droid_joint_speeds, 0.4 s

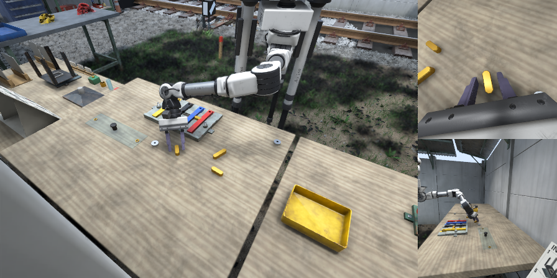R joints 13 98 105 93 116 94 -121, 670 -425 22, 61 15 -78, 24 -97 0, 42. Torso joints 625. Base. Camera 1218 -251 615, -72 -6 -70, -8 100 0

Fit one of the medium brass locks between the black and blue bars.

[0.00, 0.00, 0.00, 0.00, 0.00, 0.00, -0.02, 0.98, 0.000, 0.000, 0.000, 0.000]
